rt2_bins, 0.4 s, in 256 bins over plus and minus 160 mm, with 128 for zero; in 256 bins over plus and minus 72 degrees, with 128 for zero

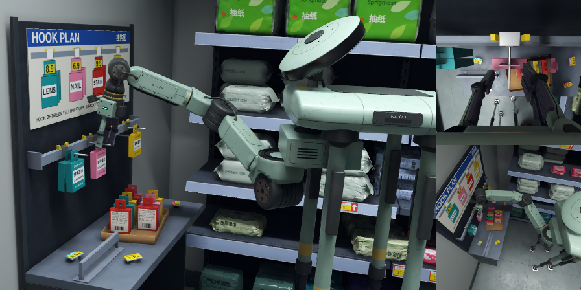R 789 -216 346, 21 -4 -98, -22 -97 -1, 51. Base. Camera 394 1345 720, 1 -97 -23, -100 -2 5

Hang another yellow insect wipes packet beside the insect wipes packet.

0 75 136 129 129 128 133 155 128 128 128
